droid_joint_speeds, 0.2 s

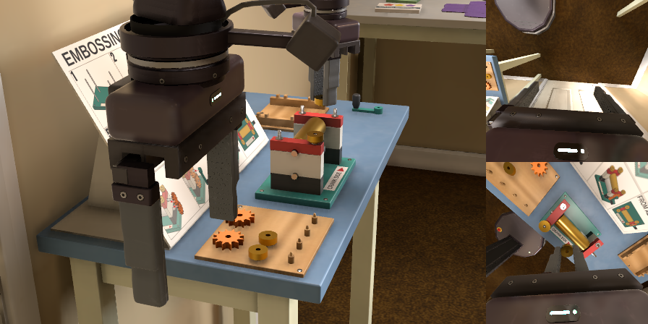R joints 118 38 -128 99 -67 18 -83, 504 -213 149, 0 0 -100, 77 -63 0, 23. L joints -19 125 12 105 -71 29 120, 433 420 242, 0 0 -100, 0 100 0, 110. Torso joints 727. Base. Camera 239 812 484, 34 -86 -39, -93 -35 -2

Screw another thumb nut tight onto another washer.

[0.02, 0.38, 0.00, 0.00, -0.18, -0.07, -1.99, 0.86, -0.02, -0.01, 0.00, 0.00, 0.01, -0.01, 0.01, 0.00, 0.008, 0.000, 0.000, 0.00]
